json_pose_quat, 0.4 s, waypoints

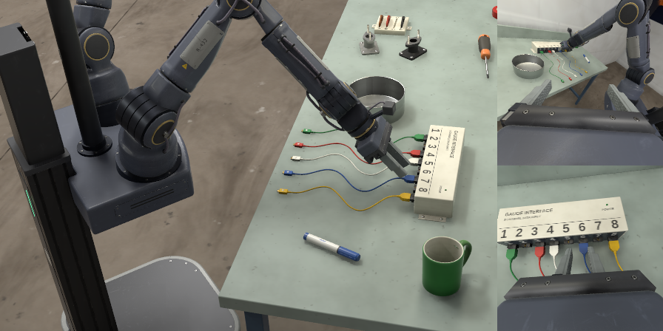R 546 -506 53, 46 -46 -75, -71 -71 0, 29. L 460 85 276, -11 -94 -31, -96 2 28, 110. Camera -383 -1727 1242, 32 73 -60, 88 -47 -9
{"right": {"position": [0.546, -0.506, 0.053], "rotation": [0.134, 0.865, -0.358, 0.323], "gripper": 0.029}, "left": {"position": [0.460, 0.085, 0.276], "rotation": [0.494, 0.621, -0.518, 0.320], "gripper": 0.110}}

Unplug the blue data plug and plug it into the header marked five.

{"right": {"position": [0.541, -0.512, 0.039]}}
